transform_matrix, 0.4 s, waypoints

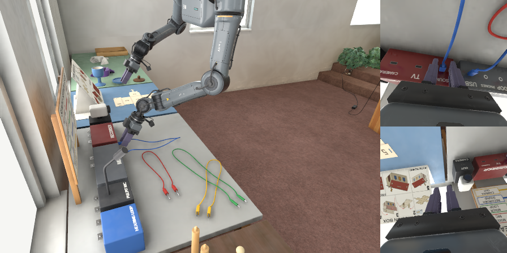R 376 -278 237, 57 6 -82, -9 100 1, 18. L 448 64 50, 54 1 -84, -1 100 0, 29. Base. Camera 533 1103 699, -33 -81 -49, -93 37 2
right matrix: -0.816 -0.089 0.571 0.376 -0.069 0.996 0.055 -0.278 -0.573 0.006 -0.819 0.237; gripper: 0.018
left matrix: -0.839 -0.012 0.544 0.448 -0.009 1.000 0.008 0.064 -0.544 0.002 -0.839 0.050; gripper: 0.029
base: 0.000 0.000 0.000

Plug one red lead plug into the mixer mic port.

right matrix: -0.816 -0.089 0.571 0.376 -0.069 0.996 0.056 -0.278 -0.574 0.006 -0.819 0.237
left matrix: -0.839 -0.007 0.544 0.428 -0.005 1.000 0.006 0.079 -0.544 0.002 -0.839 0.092
